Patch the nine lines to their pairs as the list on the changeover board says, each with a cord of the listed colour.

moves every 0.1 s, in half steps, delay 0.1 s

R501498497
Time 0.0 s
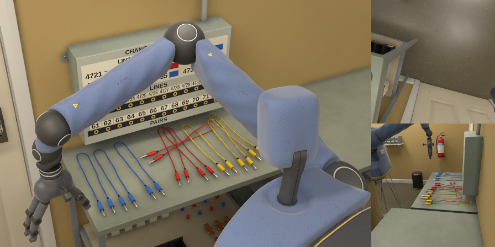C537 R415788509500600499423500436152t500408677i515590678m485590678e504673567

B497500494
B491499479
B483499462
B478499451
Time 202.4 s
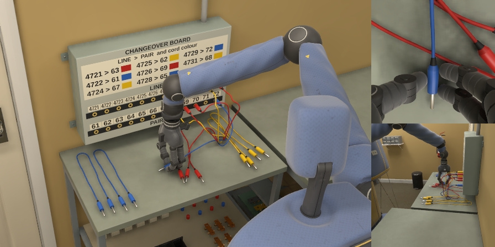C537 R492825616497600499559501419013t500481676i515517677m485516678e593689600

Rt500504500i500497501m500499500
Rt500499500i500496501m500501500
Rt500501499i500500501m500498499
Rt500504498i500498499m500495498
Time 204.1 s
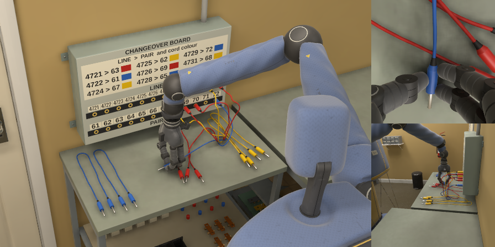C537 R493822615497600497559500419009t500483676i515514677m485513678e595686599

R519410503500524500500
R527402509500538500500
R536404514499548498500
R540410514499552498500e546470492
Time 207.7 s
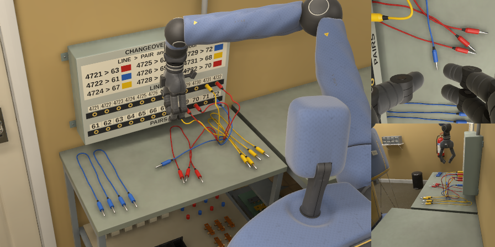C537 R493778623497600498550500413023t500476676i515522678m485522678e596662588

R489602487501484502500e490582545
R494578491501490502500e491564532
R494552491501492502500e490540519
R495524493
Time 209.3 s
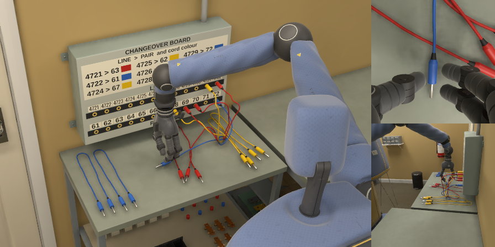C537 R489821620503600494560493421019t500479676i515520678m485520678e585691599

R500522496t500499501
R499516496i500501501
R499516496
hold
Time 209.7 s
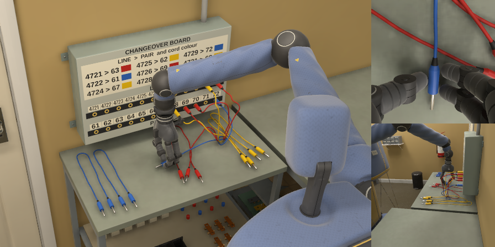C537 R489825620503600495560494420015t500482675i515520678m485519678e585693600

Rt500495502
Rt500494503
Rt500493503
Ri500499500
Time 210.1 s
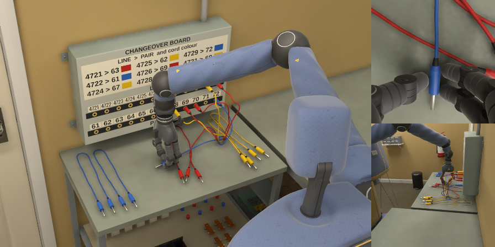C537 R489825620503600495560495420014t500483675i515520678m485519678e585693600

Rt500500502i500495500m500496500
hold
Ri500495500m500496500
Rt500496502i500499500m500501500
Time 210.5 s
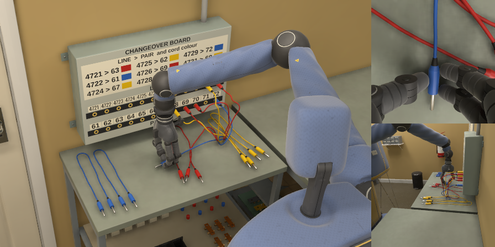C537 R489825621503600495560495420011t500484675i515517678m485517678e584693600

Rt500503499i500494498m500495498
Rt500511496i500489495m500490496
Rt500516494i500485494m500486495
Rt500515494m500487495
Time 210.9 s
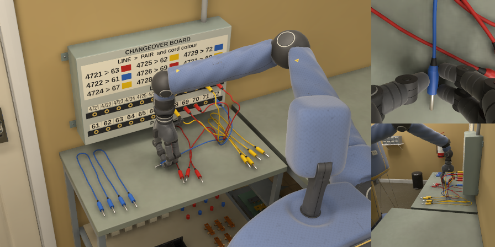C537 R489825621503600495560495420008t500485674i515515677m485515677e584693600

hold
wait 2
R503498492503500503500
R506486493507500506500t500513495i500488495m500489495
R518484508506500504500t500512495m500490496
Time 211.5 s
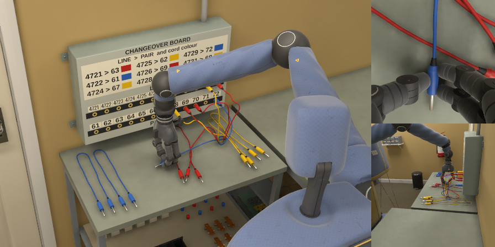C537 R489825620501600497560497420007t500485674i515514677m485515677e588692600

R529486523504500500500i500489495
R527496524t500512495i500489496
R517502517t500509497i500492497m500493497
R509502507t500503499i500497499m500497499
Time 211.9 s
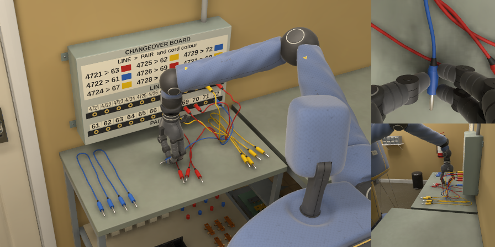C537 R494823625500600500560500420007t500485675i515514677m485515677e592691601

Rt500499500i500501500m500501500
Rt500498500i500502500m500502500
R499498498i500502500m500502500
hold
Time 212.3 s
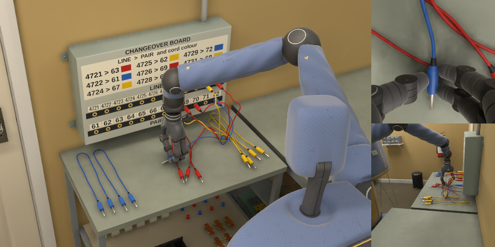C537 R495824625500600500560500420011t500483675i515516678m485516677e593691601

hold
R502502499501496502500
R504506500501492502500
R505506502501490502500
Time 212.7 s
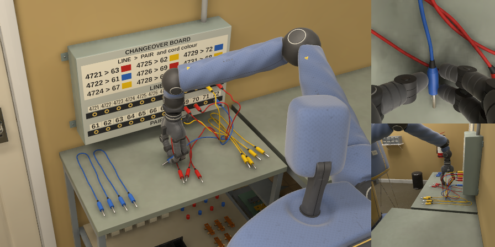C537 R496825626499600500562500422013t500482675i515517678m485517677e594692601

R504504500503492501500
R503504501503496501500t500500499
hold
hold
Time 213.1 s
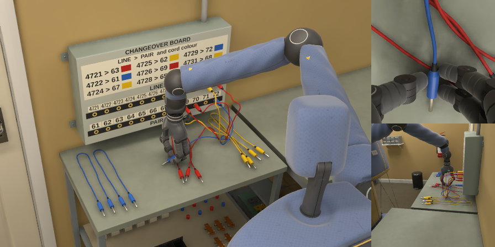C537 R496825626498600501566502425012t500482675i515516677m485517677e595692601

Rt500500502i500498501m500498501
hold
Rt500501502i500497501m500497501
Rt500497501i500496501m500496501
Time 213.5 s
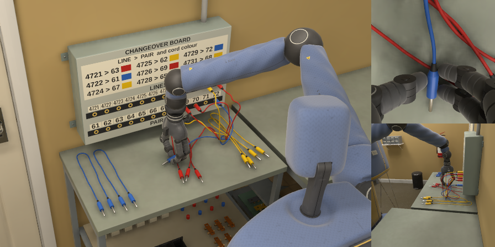C537 R496825626499600501566502425012t500481676i515515678m485516678e595692601

Ri500496500m500501500
Rt500501500i500500499m500499500
Rt500509497i500498498m500497498
Rt500514495i500494497m500492497
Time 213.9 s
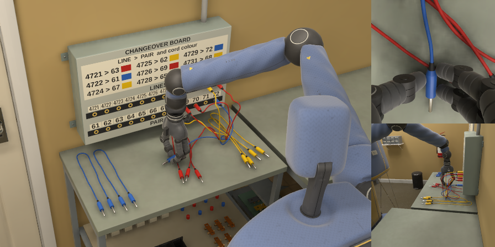C537 R496825627498600501566502425012t500480677i515513678m485515678e595692601

R501504497500500500500t500517493i500490496m500489496
Rt500515494m500489496
hold
Ri500490496
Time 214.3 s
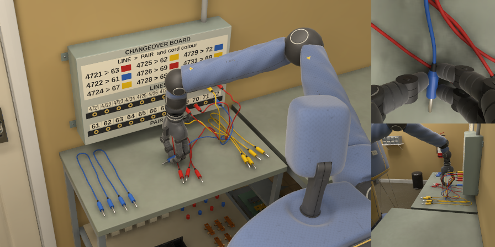C537 R496825627498600501566502425008t500483676i515513677m485514677e595692601

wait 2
R501490497499500498500
R502482499497500497500e491490495
R507488506
R511500511501500497500t500510496i500492497m500492497
Rt500503499i500497499m500497499
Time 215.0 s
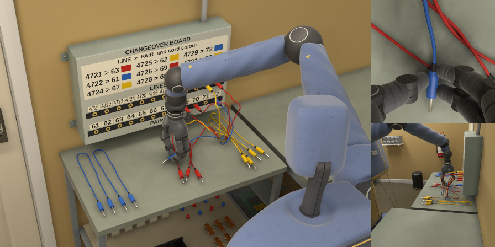C537 R498823628500600500566500425008t500484676i515513677m485514677e594690601

R502500499t500499500i500501500m500501500
Rt500498500i500502500m500502500
Rt500497500i500503500m500503500
hold
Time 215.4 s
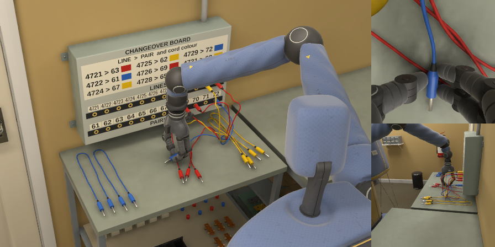C537 R498824629500600500566500425012t500481676i515515677m485516677e594690601

Ri500502500m500502500
hold
hold
R499498496501498502500
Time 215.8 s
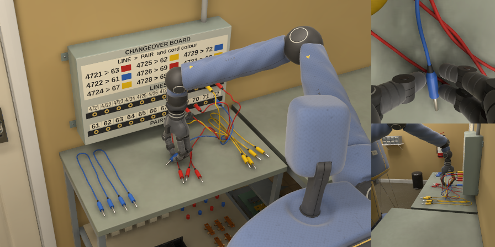C537 R498824629500600500566500425016t500479676i515517677m485518677e594690601

R497500497501496504500
hold
R499500498501498502500
hold
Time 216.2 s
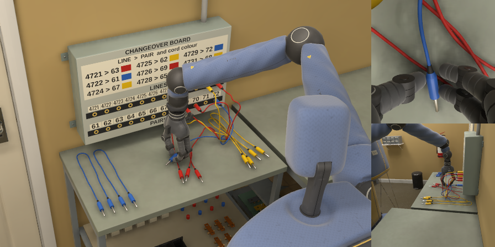C537 R498824628498600501568502426016t500479676i515517677m485518677e596690601

hold
hold
R497500497502490499500e498518505
R494502496502480499500e499528509
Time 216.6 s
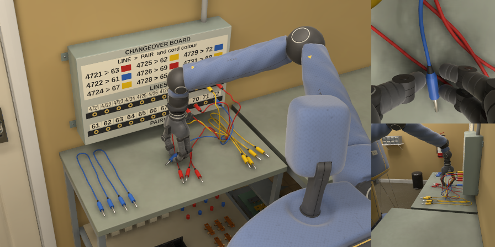C537 R498824628498600501569502427016t500479676i515517677m485519677e596691602

R494502496502476499500t500501500i500501500
R492502497502476499500i500502500m500501500
Rt500499500m500501501
R497502499500496500500t500499500i500502500m500502501
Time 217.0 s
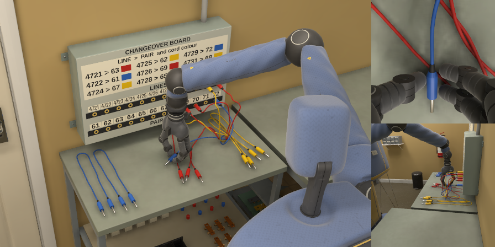C537 R497825628499600501580502440016t500480676i515518677m485519677e595692602

R499502498
Rt500503501i500498501m500498501
Ri500497501m500497501
Rt500504501
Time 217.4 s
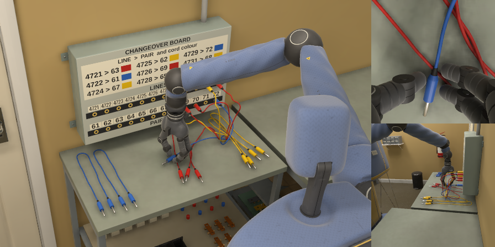C537 R496825628499600501580502441016t500480677i515519678m485519678e595692602

Rt500506500i500495500m500495500
Rt500506500i500495500m500495500
Rt500504500i500495500m500495500
Rt500502499i500499500m500499500
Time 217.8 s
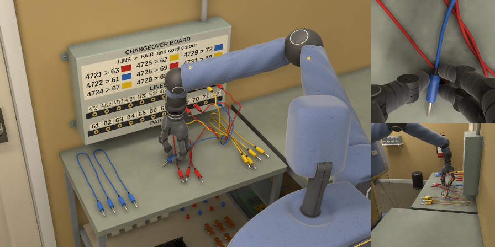C537 R496824628498600501580502441009t500484678i515515679m485517679e595692602

Rt500509497i500494498m500494498
Rt500515494i500489496m500489496
Rt500518492i500486495m500486495
hold
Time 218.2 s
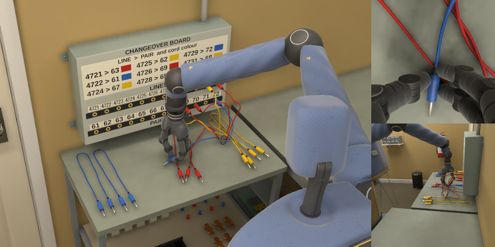C537 R496825628499600501580502441006t500486677i515514679m485516678e595692602

hold
Rt500514494i500489496m500489496
Rt500510496i500492497m500492497
Rt500506498i500495498m500495498
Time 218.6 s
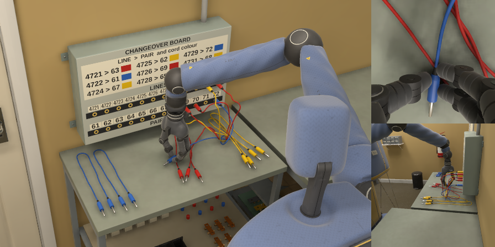C537 R496825628499600501580501441006t500487677i515514678m485516678e595692602

hold
hold
Rt500505498i500496499m500495499
Rt500499499i500500499m500499499
Rt500493500i500505500m500503500
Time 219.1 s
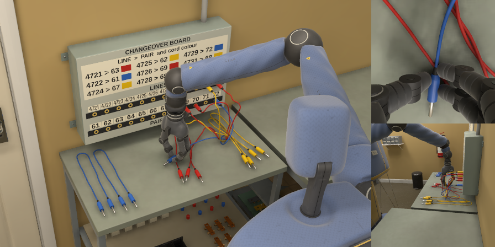C537 R496825628499600501580502441007t500486677i515514678m485517678e595692602

Rt500492500i500507500m500504500
Rt500492500i500507500m500505501
Rt500493500i500507500m500505501
Ri500506500m500505501
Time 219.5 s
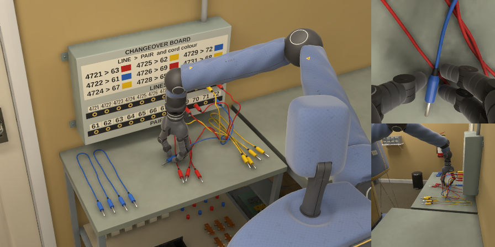C537 R496825628498600501580502441018t500478676i515520677m485518677e595692602

Rt500496501i500505501m500506502
R501496497t500498500i500503501m500504501
R501484497t500505499i500497500m500499500
R497480493t500512496i500491498m500493498
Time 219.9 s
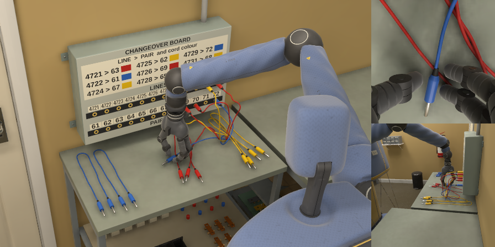C537 R497824628499600501580502441023t500476676i515523678m485520678e595692602

R493486488t500516494i500488496m500488496
R489494483t500497501i500501501m500503501
R487498484
R490498487
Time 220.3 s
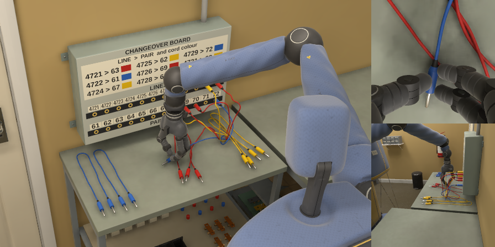C537 R494822626498600501580502440014t500481675i515518677m485517677e594691601

R495498493
Rt500499501
hold
hold
R491498488500506500500t500501500i500498500m500499500
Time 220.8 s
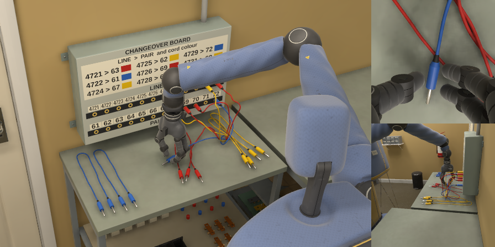C537 R494823625498600501580502441021t500477677i515520678m485521678e594691601

R481498480502512499500i500499500
R478504477502512499500
R484510483501510502500
R502508499501506502500
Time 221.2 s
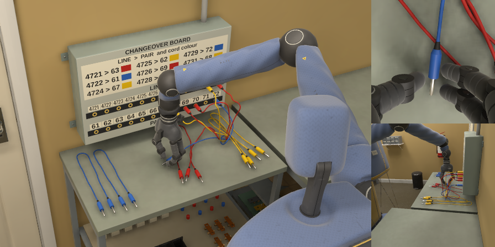C537 R490824621498600502575502434019t500478677i515520678m485520678e591693601

R517504517
R518502519
R513502510i500501500
R506504504
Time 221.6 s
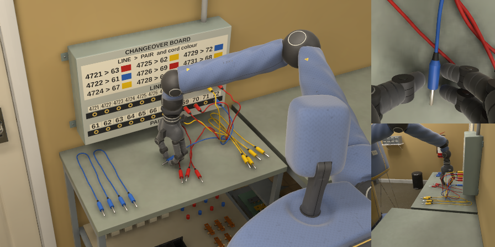C537 R493825625498600502574503433018t500478677i515519678m485519678e594694602

Rm500501501
Ri500502501
Rt500504500i500498501m500498501
Rt500505500i500496501m500496501
Rt500505500
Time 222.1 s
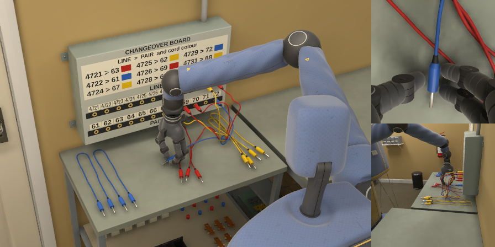C537 R494825625498600502574502433016t500480677i515518678m485518678e594694602

Rt500505500i500495500m500495500
Rt500501500i500495500m500495500
Rt500502499i500498499m500498499
Rt500507497i500495498m500495498
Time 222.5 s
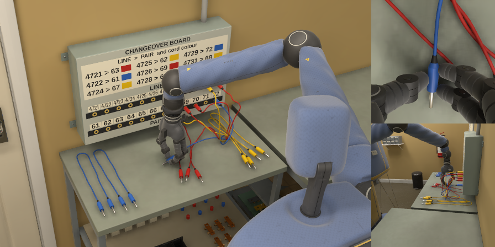C537 R494825625498600502574502433010t500482677i515515679m485515678e594694602

Rt500513494i500491496m500492496
Rt500514494i500490496m500490496
R499502496
hold
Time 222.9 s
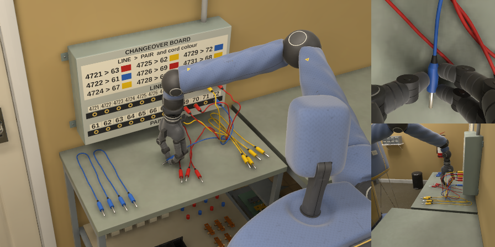C537 R494825625498600502574502433008t500484676i515514677m485514677e594694602

hold
R499492496
R500482496500498500500
R507476491500486500500
R517478483499472498500
R525486477499462498500
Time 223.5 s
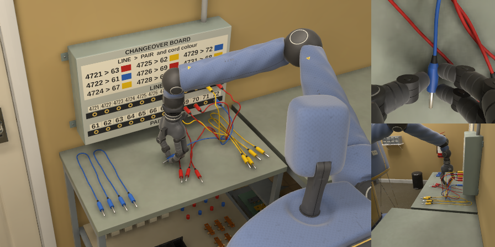C537 R495822624498600501579502439008t500484676i515514677m485514677e596690601

R527494476499458498500
R526498479499460496500e507484495
R519496482499468496500e502484495
R508496488499482498500e499494498
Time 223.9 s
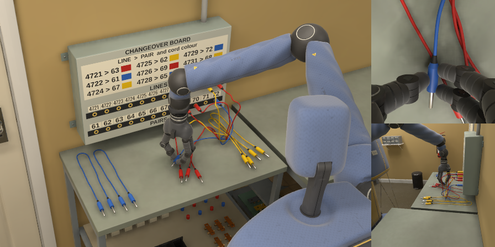C537 R501821620500600501594500466008t500484676i515514677m485514677e599686600

R502498495e498502501
hold
hold
R499500509500484500500i500489496m500490496e503520507
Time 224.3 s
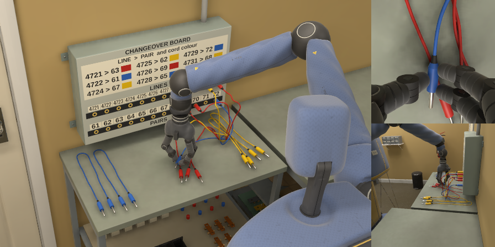C537 R501821619500600500595500470008t500484676i515514677m485514677e599685600

R498504518500470500500t500514494m500489496e503534512
R500512517500474500500e497528510
R501514513500482500500t500511496i500492497m500492497e493516505
R499508507500490500500t500504499i500497499m500497499e495512504
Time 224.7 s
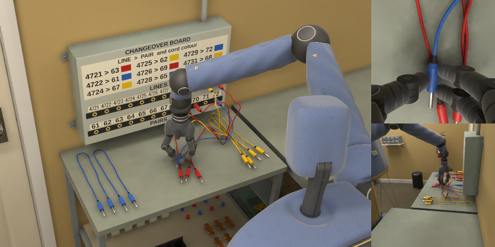C537 R502823623500600500599500487008t500484676i515514678m485514677e599689601

R499506503501496502500t500499500i500501500m500501500
R501506502t500498500i500502500m500502500
R501508504t500498500i500502500m500503500
Rm500502500
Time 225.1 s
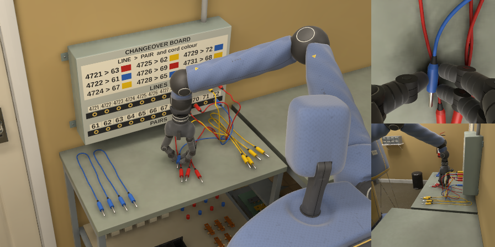C537 R502825624499600500600501491012t500482677i515516678m485516677e599691602

R500502500t500499500i500501500
Rm500497501
hold
Rm500496501
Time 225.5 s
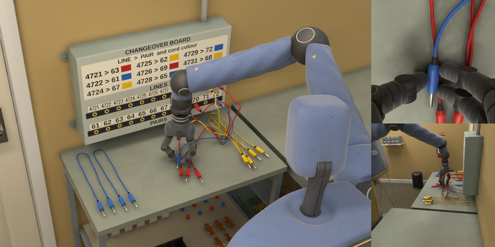C537 R501825624499600500600501490012t500482676i515517678m485516678e599691602

Rt500502500i500499500m500499500
Rt500508497i500494498m500495498
Rt500514495i500489497m500491496
Rt500515494i500489496m500490496
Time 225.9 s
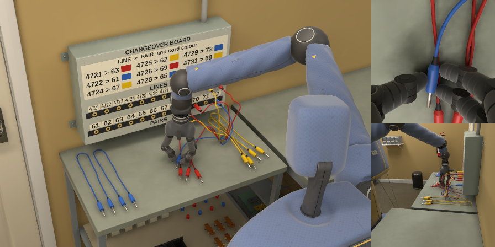C537 R502825624499600500600501490010t500483676i515516677m485514678e599691602

hold
Ri500489496m500490496
hold
hold
R501492497
